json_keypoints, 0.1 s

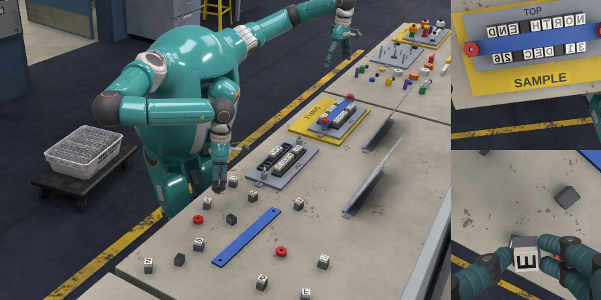R 419 -287 102, 0 -1 -100, 74 -67 1, 21, tips 0 -19 145, 12 19 147, -12 19 146. L 276 517 248, 1 0 -100, 3 -100 0, 126, tips 0 75 145, 12 -74 147, -12 -74 147. Base. Camera 1284 -1199 954, -58 63 -51, 72 70 4
{"right": {"points": [419.4, -285.2, 222.2, 403.9, -272.8, 102.1, 434.5, -300.6, 102.4], "thumb": [0.0, -19.4, 145.3], "index": [11.5, 18.9, 146.5], "middle": [-11.5, 19.2, 146.5]}, "left": {"points": [275.1, 516.5, 368.2, 277.8, 443.6, 248.2, 273.9, 589.6, 248.3], "thumb": [0.0, 75.1, 145.4], "index": [11.5, -74.1, 146.5], "middle": [-11.5, -74.1, 146.5]}, "base": [0.0, 0.0, 0.000]}

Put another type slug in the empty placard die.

{"right": {"points": [416.0, -222.7, 222.3, 404.2, -216.0, 102.3, 426.5, -230.9, 102.2], "thumb": [0.0, -10.6, 142.5], "index": [11.5, 11.9, 144.5], "middle": [-11.5, 12.1, 144.4]}, "left": {"points": [275.3, 516.8, 367.9, 277.9, 443.7, 247.9, 274.1, 589.8, 247.9]}, "base": [0.1, -0.1, 0.000]}
